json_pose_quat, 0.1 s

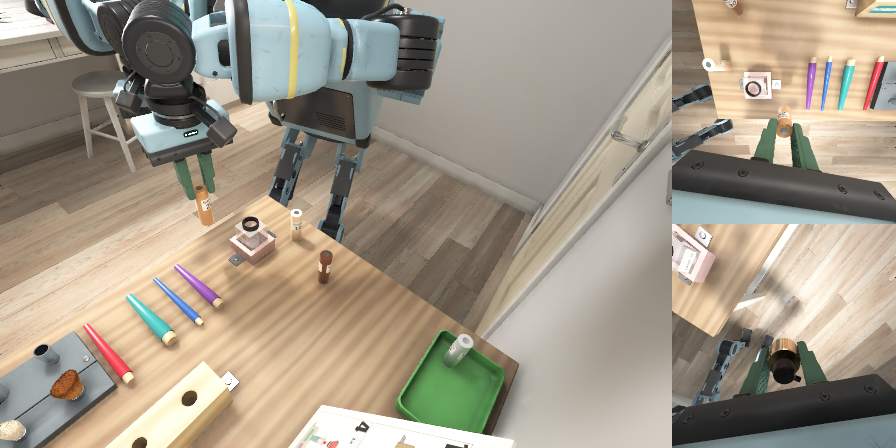R 473 -132 132, -1 0 -100, 54 -84 0, 37. L 588 17 171, -1 0 -100, 84 -54 -1, 20. Base. Camera 915 315 520, -69 -16 -71, -32 94 10
{"right": {"position": [0.473, -0.132, 0.132], "rotation": [0.000, 0.960, 0.279, -0.006], "gripper": 0.037}, "left": {"position": [0.588, 0.017, 0.171], "rotation": [0.002, -0.877, -0.481, 0.003], "gripper": 0.020}, "base": [0.000, 0.000, 0.000]}

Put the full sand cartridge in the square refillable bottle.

{"right": {"position": [0.473, -0.131, 0.133], "rotation": [0.001, 0.960, 0.279, -0.006], "gripper": 0.028}, "left": {"position": [0.561, 0.050, 0.174], "rotation": [0.001, -0.876, -0.482, 0.004], "gripper": 0.010}}
